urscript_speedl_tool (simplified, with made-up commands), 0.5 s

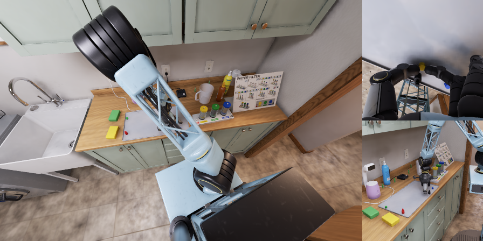R -109 814 514, 1 100 0, 80 -1 59, 10, tips 0 -19 158, 30 116 164, 0 14 160, -30 115 165. Camera 1733, 0 81 58, 100 0 0

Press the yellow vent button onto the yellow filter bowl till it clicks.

speedl(in_tool([-0.024, 0.083, -0.115, 0.00, 0.00, -0.33]), a=5)
rq_move(255)
set_thumb([0.000, 0.005, -0.002])
set_index([0.000, -0.018, 0.011])
set_middle([0.000, -0.005, -0.004])
set_ring([0.000, -0.021, 0.013])
